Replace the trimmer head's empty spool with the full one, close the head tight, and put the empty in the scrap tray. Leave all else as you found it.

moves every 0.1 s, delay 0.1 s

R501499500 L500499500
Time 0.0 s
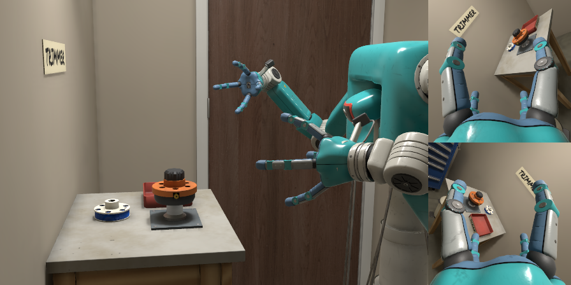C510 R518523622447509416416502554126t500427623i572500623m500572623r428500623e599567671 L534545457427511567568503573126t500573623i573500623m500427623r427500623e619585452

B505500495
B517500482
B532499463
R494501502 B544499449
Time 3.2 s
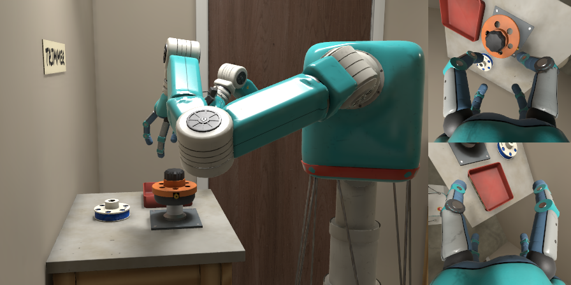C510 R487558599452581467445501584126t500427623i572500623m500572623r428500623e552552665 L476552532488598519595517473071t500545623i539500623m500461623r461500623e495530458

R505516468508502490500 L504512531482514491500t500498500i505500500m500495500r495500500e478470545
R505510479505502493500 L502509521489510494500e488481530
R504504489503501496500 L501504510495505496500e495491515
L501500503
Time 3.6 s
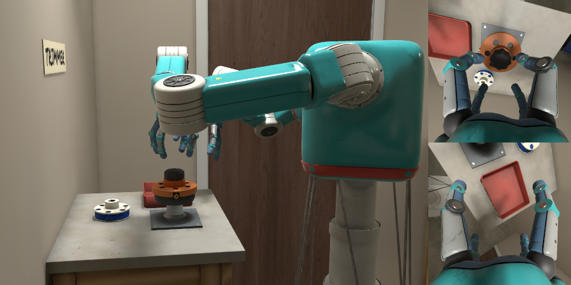C510 R489564590461589476447500585126t500427623i572500623m500572623r428500623e544551656 L477556542500600500590500457073t500543623i543500623m500457623r457500623e488521472

R501498499
hold
hold
hold
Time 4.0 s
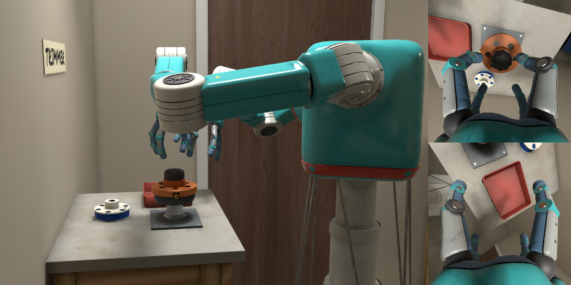C510 R489563589461589476447500585126t500427623i572500623m500572623r428500623e544551656 L477556542500600500590500457074t500543623i544500623m500456623r456500623e488521472

R501498500 L501498500
L501497500
R501498500
hold
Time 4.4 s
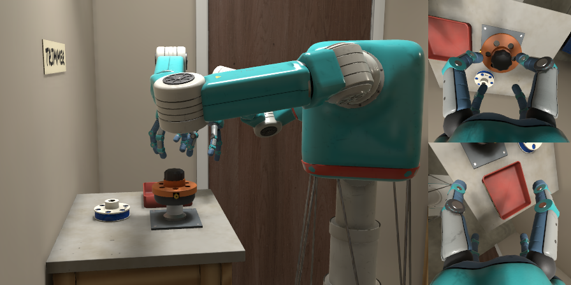C510 R489563589461589476447500585126t500427623i572500623m500572623r428500623e544551656 L477556542500600500590500457074t500543623i544500623m500456623r456500623e488521472

hold
L501502499500497500500t500495500i495500500m500505500r505500500
L501505499500494500500e500497496
L502509498500490500500t500495500e500494494
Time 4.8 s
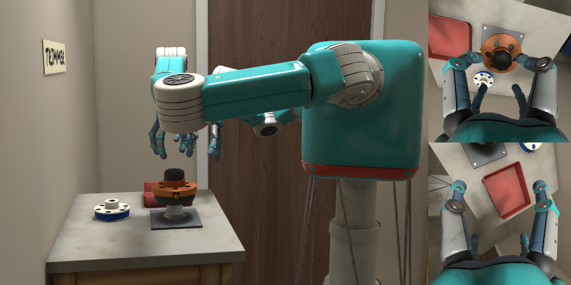C510 R489563589461589476447500585126t500427623i572500623m500572623r428500623e544551656 L477557542500600500592500461068t500540623i541500623m500459623r459500623e488520472

L502512498500488500500t500495500i495500500m500505500r505500500e500493495
L502516499500489500500t500495500i496500500m500504500r504500500e500494496
L501518499500492500500t500495500i495500500m500505500r505500500
L501517499500496500500t500495500i496500500m500504500r504500500
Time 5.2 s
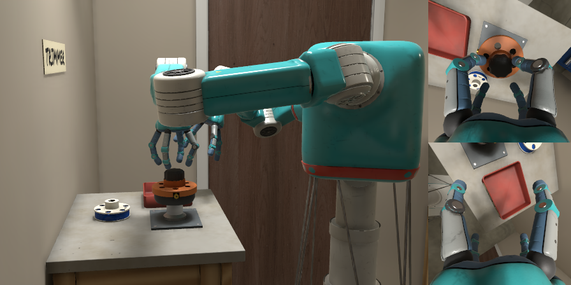C510 R489563589461589476447500585126t500427623i572500623m500572623r428500623e544551656 L477565541500600500597500476058t500535623i537500623m500463623r463500623e488519470

R501498499 L501515499t500495500i496500500m500504500r504500500
L501508499t500495500i496500500m500504500r504500500
Lt500495500i496500500m500504500r504500500
L501499500t500499500i496500500m500504500r504500500
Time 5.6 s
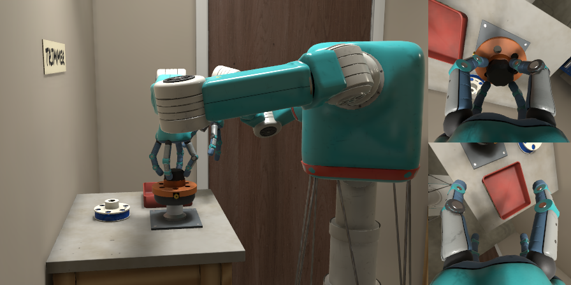C510 R489563589461589476447500585126t500427623i572500623m500572623r428500623e544551656 L477569541500600500597500477048t500530623i532500623m500468623r468500623e489521469

R501499500 Lt500501500i496500501m500504501r504500501
Li496500501m500504501r504500501
Li496500500m500504500r502500500
Li494500500m500506500r499500500
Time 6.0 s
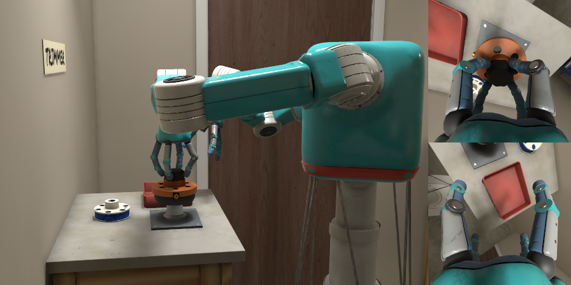C510 R489563589461589476447500585126t500427623i572500623m500572623r428500623e544551656 L477569541500600500597500477045t500531623i528500624m500472624r469500624e489521469

Lt500498499i497500499m500503499r503500499
Lt500490497i486500495m500514495r516500495
Lt500481493i474500488m500526488r528500488
Lt500477490i467500482m500533482r534500482
Li468500482m500532482
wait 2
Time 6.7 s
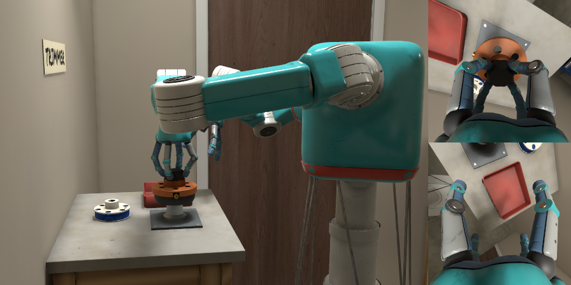C510 R489563589461589476447500585126t500427623i572500623m500572623r428500623e544551656 L477569541500600500597500477040t500528623i526500623m500474623r472500623e489521469

hold
hold
L501497500
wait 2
L502497500500489501500
L502497500500476501500
L502497500500462500500
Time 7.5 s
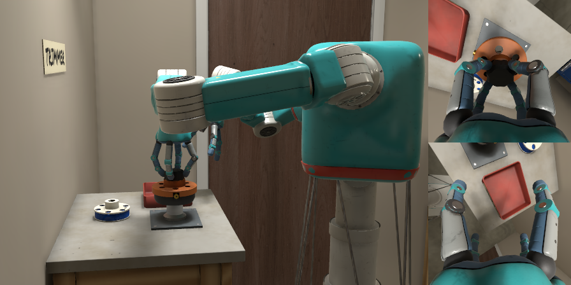C510 R489563589461589476447500585126t500427623i572500623m500572623r428500623e544551656 L477569541500600500600500501040t500528623i526500623m500474623r472500623e489521469

L502497500500451500500
L502497500500446500500
L502497500500445500500
L502497501500445500500
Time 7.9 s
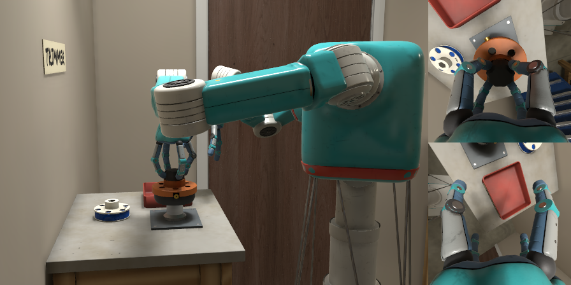C510 R489563589461589476447500585126t500427623i572500623m500572623r428500623e544551656 L477569541500600500568500573040t500528623i526500623m500474623r472500623e489523469

L502497501499445500500
L502497501500445501500
L502497501500445501500e500499501
L502497502500444500500
